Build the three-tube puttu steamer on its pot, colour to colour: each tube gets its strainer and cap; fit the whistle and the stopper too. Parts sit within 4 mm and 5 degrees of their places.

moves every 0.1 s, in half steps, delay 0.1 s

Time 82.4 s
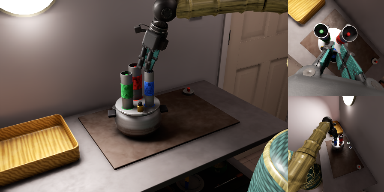C526 R501597515470594517552501586020e638539506

R520486539500502500500
R533490564500506500500
R543498579500510500500
R547508589500512500500e541514517
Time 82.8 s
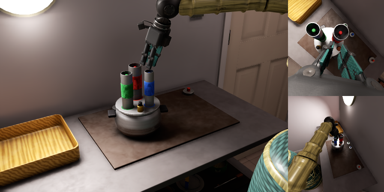C526 R505595523471594518553501585023e642541508

R548516592502512499500
R547526589502514499500
R545538585500516500505
R543548581500516500500
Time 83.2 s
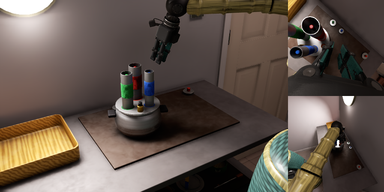C526 R515599542472594521561501579023e651545512

R543556575502516499500
R543562571502516499500
R544564568502516499507
R549560570502518499500
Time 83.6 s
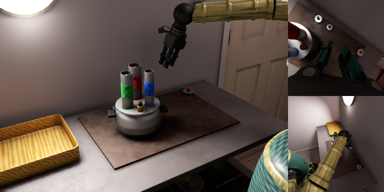C526 R525611559475594524570500572028e657550517

R553556568500518500505
R554552570500516500500
R555550572502516499500
R551552574502516499500
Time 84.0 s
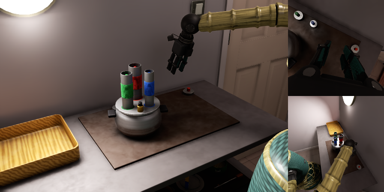C526 R537623574478594527578501562040e663556521

R548552573502516499500
R545556574500514500500
R541558576501514502500
R536566569502514499500
